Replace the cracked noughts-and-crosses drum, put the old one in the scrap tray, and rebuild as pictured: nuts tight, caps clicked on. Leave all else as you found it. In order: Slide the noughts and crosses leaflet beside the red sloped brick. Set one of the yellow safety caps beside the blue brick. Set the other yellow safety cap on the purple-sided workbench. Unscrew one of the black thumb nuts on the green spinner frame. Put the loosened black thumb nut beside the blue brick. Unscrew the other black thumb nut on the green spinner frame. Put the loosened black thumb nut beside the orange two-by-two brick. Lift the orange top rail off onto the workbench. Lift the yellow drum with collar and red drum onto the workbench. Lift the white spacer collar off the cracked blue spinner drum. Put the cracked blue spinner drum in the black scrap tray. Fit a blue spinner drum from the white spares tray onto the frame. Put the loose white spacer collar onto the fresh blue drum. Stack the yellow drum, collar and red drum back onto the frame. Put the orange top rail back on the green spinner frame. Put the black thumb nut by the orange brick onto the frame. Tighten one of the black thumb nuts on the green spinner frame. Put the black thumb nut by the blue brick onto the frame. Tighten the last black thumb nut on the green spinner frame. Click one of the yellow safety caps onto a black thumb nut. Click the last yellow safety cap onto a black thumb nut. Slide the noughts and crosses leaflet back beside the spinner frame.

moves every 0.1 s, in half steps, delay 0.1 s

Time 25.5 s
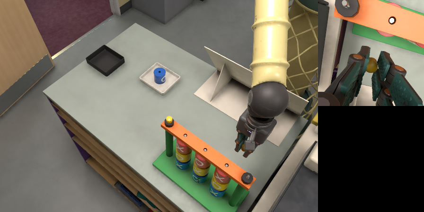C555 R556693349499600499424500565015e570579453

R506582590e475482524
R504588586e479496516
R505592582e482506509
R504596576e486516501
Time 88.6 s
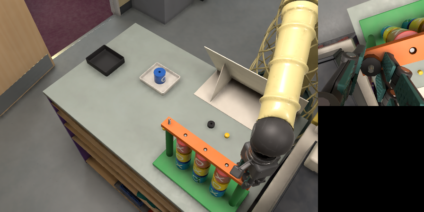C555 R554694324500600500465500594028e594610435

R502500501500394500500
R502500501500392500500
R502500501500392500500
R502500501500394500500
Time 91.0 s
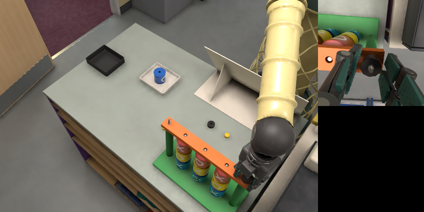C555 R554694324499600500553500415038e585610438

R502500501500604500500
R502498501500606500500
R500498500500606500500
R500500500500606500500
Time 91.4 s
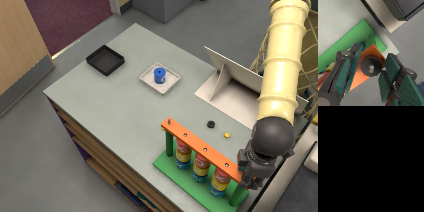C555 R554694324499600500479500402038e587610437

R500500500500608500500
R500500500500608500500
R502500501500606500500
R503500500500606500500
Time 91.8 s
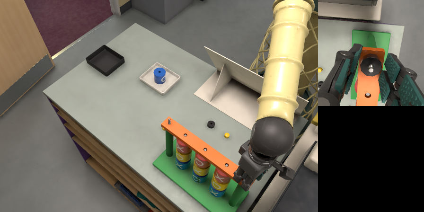C555 R554694324500600500415500448038e589610436

R501498498500606500500
R500500500500606500500
R499500502500608500500
R500498500500606500500
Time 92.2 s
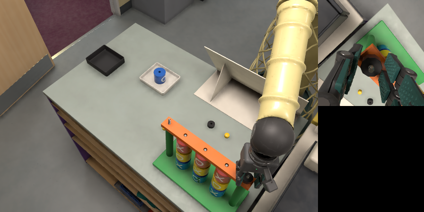C555 R554694324500600500403500525038e591609436

R502498501500606500500
R502500501500608500500
R500500500500606500500
R500500500500606500500
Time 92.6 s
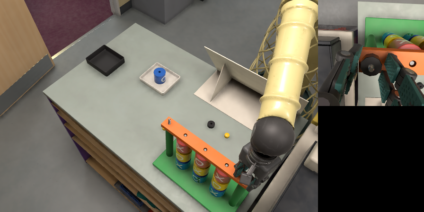C555 R554694324499600500451500587038e593609435

R500500500500608500500
R502500501500606500500
R502500501500606500500
R500498500500608500500
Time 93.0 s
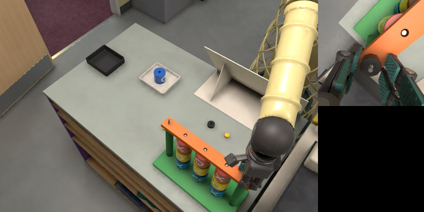C555 R554694324499600500529500596038e595609434

R500498500500608500500
R500500500500606500500
R502500501500598500500
R502500501500582500500
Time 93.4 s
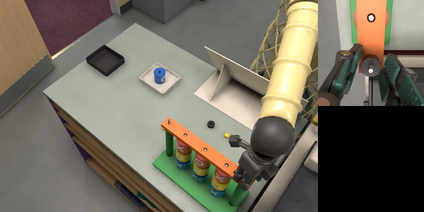C555 R554694324499600500589501546038e597610434

R500500500500558500500
R500500500500526500500
hold
hold
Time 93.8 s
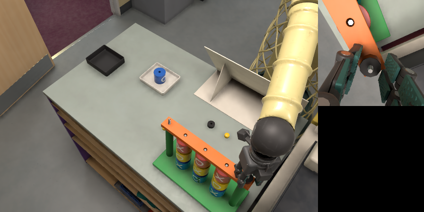C555 R554694324499600500599501513038e598611434

hold
R500500500500500500462
hold
hold
hold
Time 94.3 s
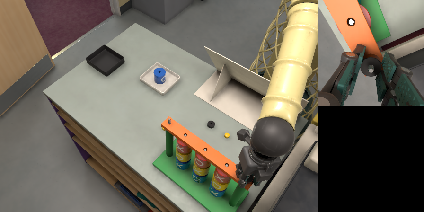C555 R554694324499600500599501513028e598611434

R502498501500484500500
R502498501500456500500
R502498501500428500500
R502498501500408500500
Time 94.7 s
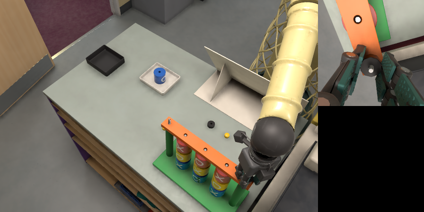C555 R554694324499600500594501535028e598610434

R502498501500398500500
R502498501500394500500
R502498501500392500500
R500498500500394500500
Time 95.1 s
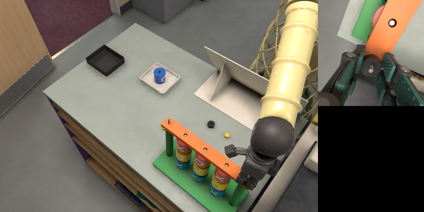C555 R554694324499600500543500590028e596610434

R500498500500394500500
R500498500500392500500
R502498501500392500500
R502498501500394500500
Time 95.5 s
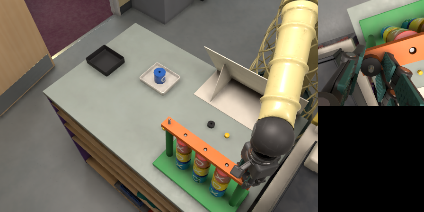C555 R554694324499600500465500594028e594610435

R502498501500394500500
R500498500500394500500
R500498500500392500500
R500498500500392500500
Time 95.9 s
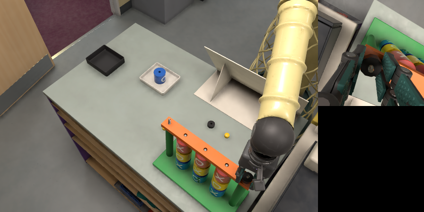C555 R554694324500600500408500540028e592609436

R502498501500394500500
R502498501500394500500
R502498501500394500500
R502498501500392500500
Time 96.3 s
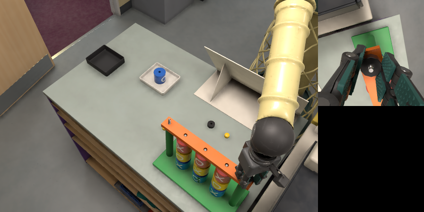C555 R554694324499600500408499461028e590609436

R502498501500392500500
R502498501500392500500
R502498501500394500500
R500498500500394500500
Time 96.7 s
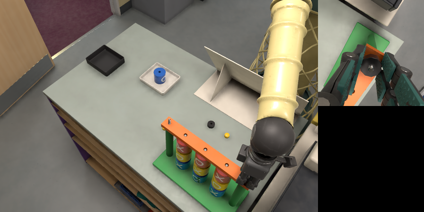C555 R554694324499600500464500407028e588610437

R500498500500392500500
R502498501500394500500
R502498501500402500500
R502498501500416500500
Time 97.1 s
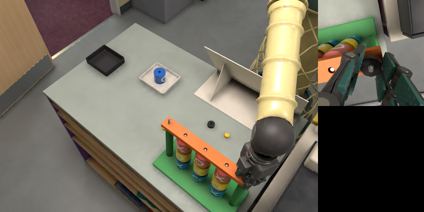C555 R554694324499600500542500409028e586610438

R500498500500442500510
R500498500500474500500
hold
hold
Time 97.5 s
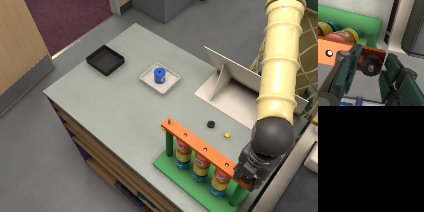C555 R554694324499600500571500429038e585611438

R502500501500516500500
R502500501500544500500
R500498500500572500500
R500500500500592500500
